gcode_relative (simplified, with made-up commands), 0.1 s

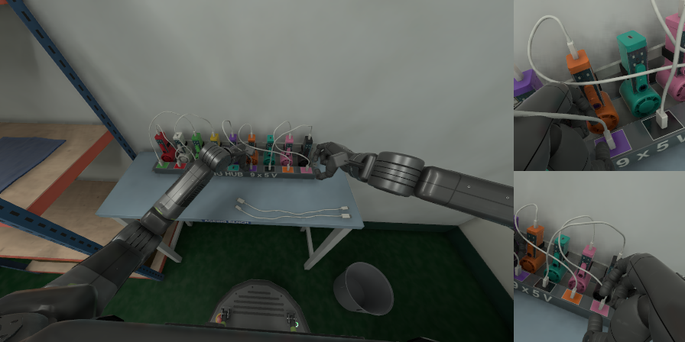R 453 -155 189, 23 37 -90, 97 0 24, 13, tips 18 27 107, 18 66 108, 6 43 74, -10 40 66, -21 39 60. L 573 61 66, 14 -37 -92, -99 -1 -14, 12, tips 17 -28 108, 17 -68 109, 6 -43 74, -10 -40 66, -21 -39 60. Base. Camera 91 3 580, 65 4 -76, 5 -100 0

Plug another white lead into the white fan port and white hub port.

T1 G91 G1 X0.0 Y0.0 Z0.0 A0.0 B0.0 C0.0 S13.0
T2 G91 G1 X0.3 Y3.1 Z2.0 A2.1 B-2.1 C0.3 S10.6
T2 M100 (index) 0.7 1.9 -0.8
